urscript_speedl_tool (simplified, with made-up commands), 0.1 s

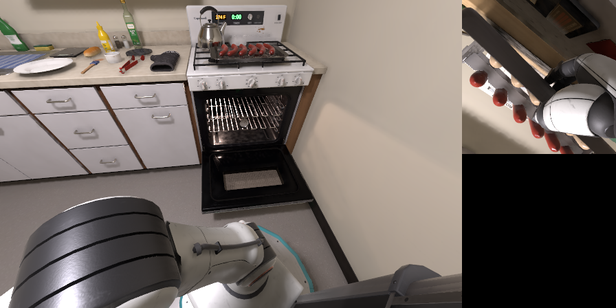R -385 301 -425, 12 -71 -70, 8 71 -70, 44, tips 26 98 148, 28 164 169, 4 162 172, -20 152 169, -39 131 153. Base. Head -40 46. Camera 1252, 0 72 70, 100 0 0

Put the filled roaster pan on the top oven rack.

speedl(in_tool([0.003, 0.033, -0.009, -0.20, 0.02, 0.01]), a=5)
rq_move(202)
set_thumb([0.000, 0.000, 0.000])
set_index([0.000, 0.000, 0.000])
set_middle([0.000, 0.000, 0.000])
set_ring([0.000, 0.000, 0.000])
set_little([0.000, 0.000, 0.000])
set_base([0.000, 0.000, 0.00])
set_head([0.00, 0.00])
